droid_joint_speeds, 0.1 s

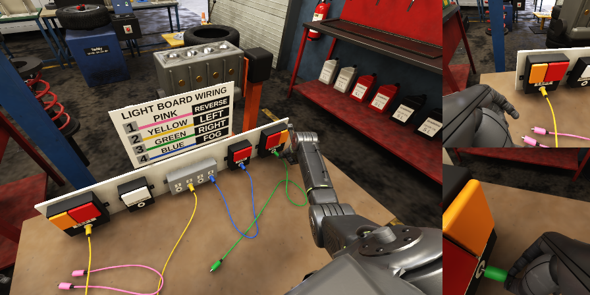R joints 21 27 22 63 14 -69 82, 534 -536 51, 52 37 -77, -10 -87 -49, 0, tips 12 31 105, 13 47 106, 5 37 57, -8 34 50, -18 34 46. L joints -18 57 13 109 82 -59 28, 420 341 171, -10 -64 -76, -96 -14 24, 26, tips 12 -12 104, 13 -66 106, 5 -36 62, -8 -34 55, -18 -33 50. Torso joints 800. Base. Head -27 45. Camera 125 -37 693, 63 -32 -70, -46 -89 0

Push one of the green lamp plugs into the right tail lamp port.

[0.01, 0.00, 0.00, -0.01, 0.00, 0.00, 0.00, 1.00, 0.000, 0.000, 0.000, 0.000, 0.000, 0.000, 0.000, 0.000, 0.000, 0.000, 0.000, 0.000, 0.000, 0.000, 0.000, 0.01, 0.00, -0.01, -0.01, 0.00, 0.00, 0.00, 0.67, 0.000, 0.000, 0.000, 0.000, 0.000, 0.000, 0.000, 0.000, 0.000, 0.000, 0.000, 0.000, 0.000, 0.000, 0.000, 0.000, 0.000, 0.000, 0.00, 0.00, 0.00]
